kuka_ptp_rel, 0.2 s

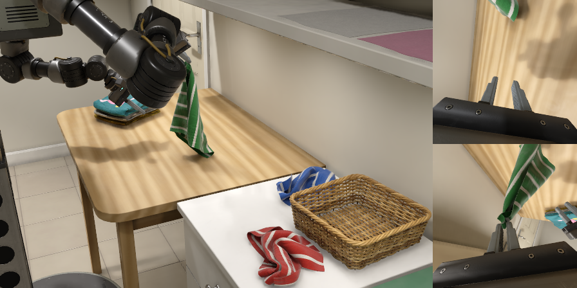R joints 37 42 -56 134 -44 -57 46, 476 -108 320, 66 49 -57, -75 37 -55, 9. L joints -9 17 -44 115 29 -53 -80, 410 114 119, 68 -20 -70, -70 7 -71, 30. Torso joints 940. Camera -36 -1467 691, 37 83 -40, 91 -42 -2

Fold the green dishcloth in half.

R: PTP_REL {A1 1.84, A2 -1.88, A3 -1.44, A4 0.27, A5 -2.31, A6 -2.11, A7 0.97}
R: GRIP(5.2)
L: PTP_REL {A1 0.02, A2 -0.04, A3 -0.02, A4 -0.03, A5 0.04, A6 -0.01, A7 -0.05}
